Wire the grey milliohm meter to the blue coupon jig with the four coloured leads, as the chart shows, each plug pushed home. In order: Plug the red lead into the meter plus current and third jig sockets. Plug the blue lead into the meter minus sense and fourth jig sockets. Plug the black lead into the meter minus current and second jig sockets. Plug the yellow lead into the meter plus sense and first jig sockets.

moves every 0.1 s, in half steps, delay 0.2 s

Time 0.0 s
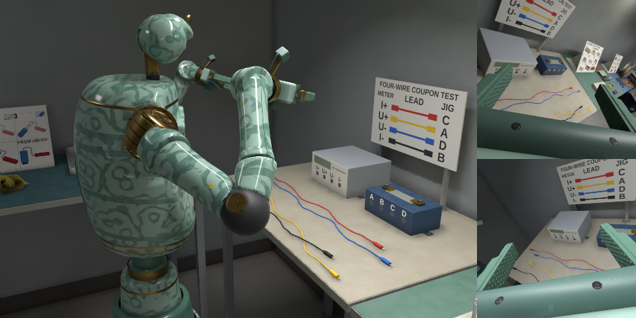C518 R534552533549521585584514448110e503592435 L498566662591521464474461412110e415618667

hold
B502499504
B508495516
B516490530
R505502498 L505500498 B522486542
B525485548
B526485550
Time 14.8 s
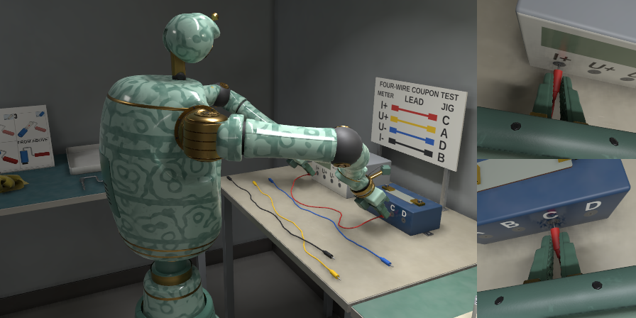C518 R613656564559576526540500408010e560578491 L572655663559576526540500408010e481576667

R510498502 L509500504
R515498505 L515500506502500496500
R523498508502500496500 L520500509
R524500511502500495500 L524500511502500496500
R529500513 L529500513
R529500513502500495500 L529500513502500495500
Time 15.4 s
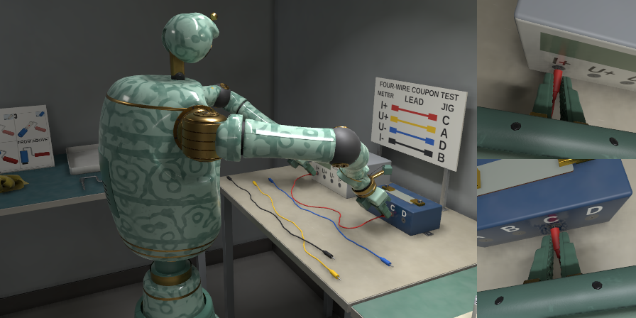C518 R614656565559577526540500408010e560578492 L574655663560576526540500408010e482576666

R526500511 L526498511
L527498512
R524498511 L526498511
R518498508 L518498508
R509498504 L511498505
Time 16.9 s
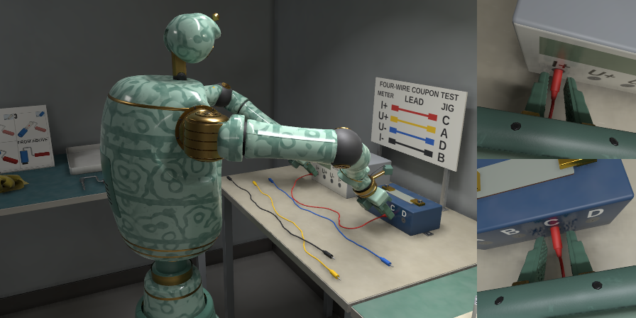C518 R615656565559576526540500408028e560579492 L574655663560576526540500408028e482576666

hold
hold
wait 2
R491488496500504500500 L491488496500498500500
R483476490500508500500 L482478492500492500500
R474466480500518500500 L469466491500482500500
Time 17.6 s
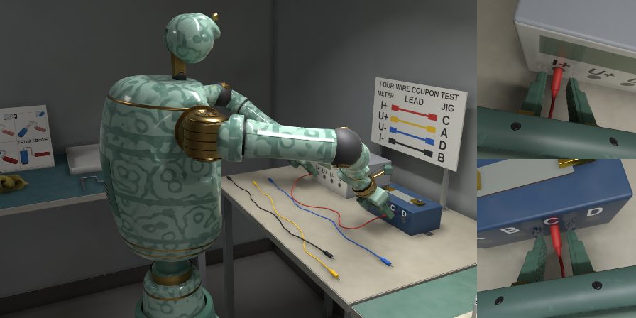C518 R615656565559576526540500408028e560578492 L574655663560576526540500408027e482575666

R468464468500526500500e502462490 L459462488500474500503
R471470463500532500500 L457468494500468500500
R477480459498536499503 L461480498500464500500
R484490458498536499500 L465488500502464501500
R487494455500536500500 L467494501501464503500
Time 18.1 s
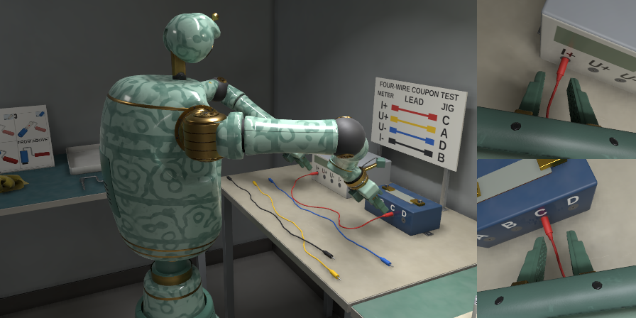C518 R608648559563576515522501403028e560571489 L566647661554576536556500417030e479570668

R487496455500538500500 L468496503499464502500
R487498455500538500500 L468498503500464500503
R488500458500536500500 L468500503500464500500
R488502458500536500500 L470502504500464500500e519494487
R488504458499536502503 L471504502500464500500
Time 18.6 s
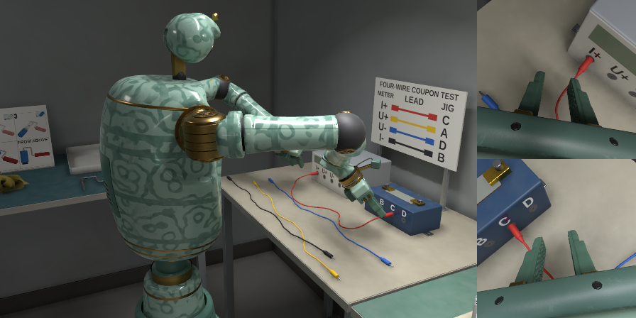C518 R604647547564576492488500401031e560569489 L557646662538576552581500441033e482568667

R488504458499536502500 L469504501500464500500
R488506458500536500500 L469506501499464502500
R487506459500536500500 L471508502499464502500
R487508459500536500500 L471508502500464500500
R487510459500536500500 L471510502500466500500
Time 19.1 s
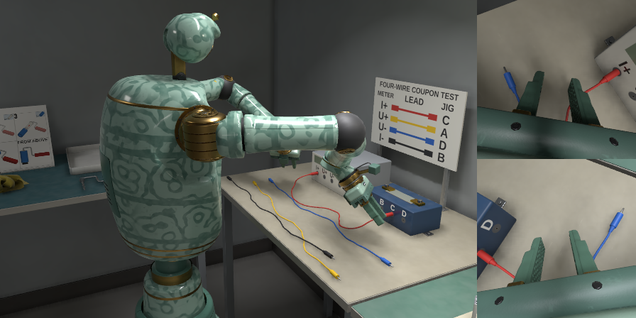C518 R601648535558577471455500410034e560569489 L548647662519577561596500471033e486568663

R488510458500536500500 L471510502500466500500
R488510458500536500500 L469510501500464500500
R487512459500536500500 L471510502500464500500
R487512459500536500500 L471512500500464500500
R487510461500534500500 L471512500500466500500
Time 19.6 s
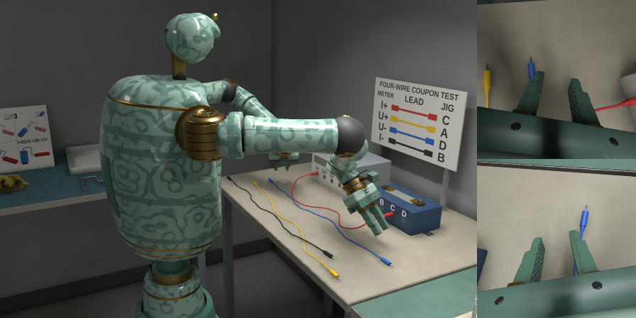C518 R598651524545577454428500431034e560571489 L540650663498577564600500504033e489571661

R489510465500530500500 L475510502500470500500
R492508474500522500500 L479508502500478500500
R494504484500514500500 L487506501500486500500
R497502492500508500500
L498498499500498500500
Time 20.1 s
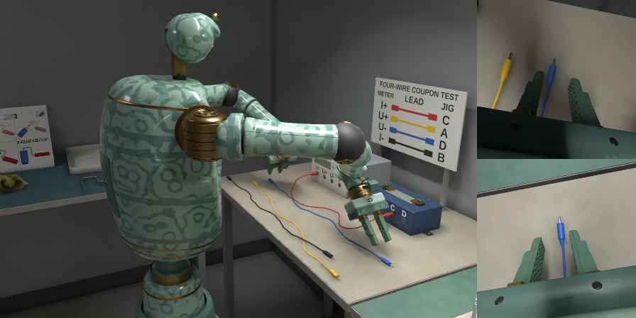C518 R595654515529577443411500454034e560574487 L534653664479577560594500533033e490574660

L500498500
hold
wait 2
R498498499
R498496499
hold
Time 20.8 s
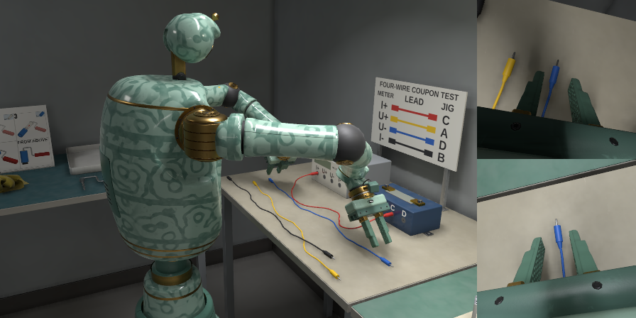C518 R595654514527577442409500458034e560575487 L533654664477577559593500536033e490575660

hold
hold
R500510496 L497508503500502500500
R502520490500502500500 L493520510500504500500
R507534484500504500500 L490534517499508502500
R509544480502506501500 L491542520499510502500
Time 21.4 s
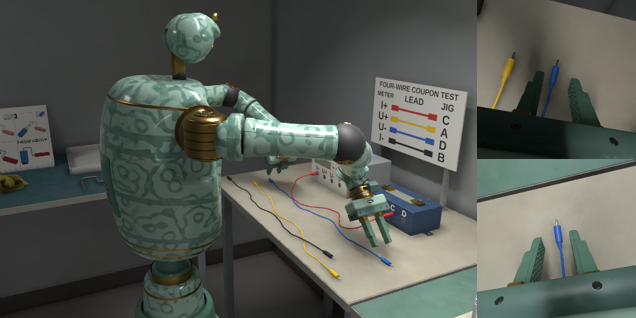C518 R595654514527577442409500457034e560575486 L533654664478577560593500536033e490575660

R506538485 L494536513
R502526495 L496526505
R500516500 L498516499
R500510500 L500508500
L500506500
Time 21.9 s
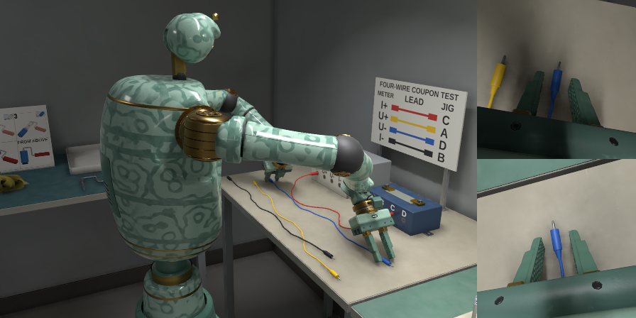C518 R597664510525577442408500461034e559582486 L531663668480577560595501530033e488581661

hold
R498508499500500500466 L500506500498502499466
hold
R504508502
hold
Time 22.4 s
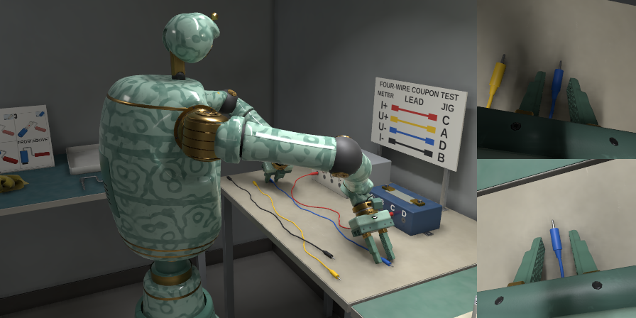C518 R597665510525577441408500461034e559582487 L531664668481577561595500530030e488581661

hold
hold
R505502504503494499500 L504500500500504500500
R506494507503486499500 L508492497500510500500
R505480509500478500500 L512474492500520500500
R502464510500470500500 L515458487500528500500
